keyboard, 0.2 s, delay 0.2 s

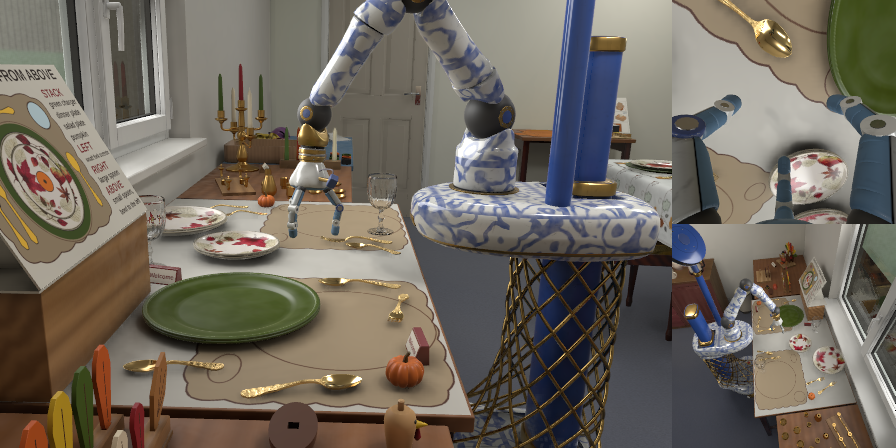R -57 351 1304, -5 99 -9, -100 -5 -5, 106, tips 0 -61 147, 53 31 147, -52 30 147. Base. Camera 457, 0 25 97, 100 -2 0

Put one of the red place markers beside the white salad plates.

> d23 r3 s41 i1 l1
